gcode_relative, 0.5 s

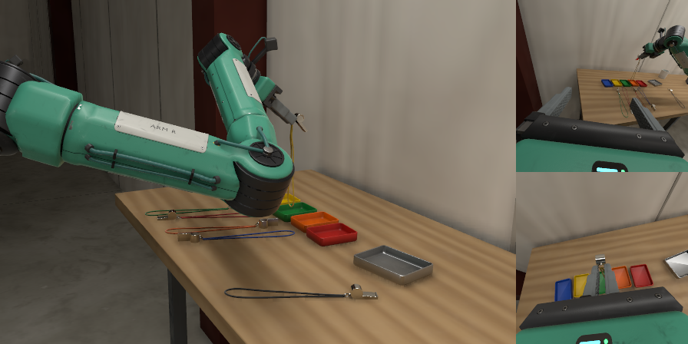R 609 -547 242, 50 -56 -65, -74 -67 1, 11. L 611 24 242, 44 -88 -17, -89 -45 1, 110. Camera -598 -885 436, 92 31 -25, 32 -95 0

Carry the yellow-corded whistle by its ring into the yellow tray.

T1 G91 G1 X73.4 Y23.2 Z-2.3 A1.3 B1.2 C0.2 S0.0
T2 G91 G1 X0.5 Y-0.1 Z-0.3
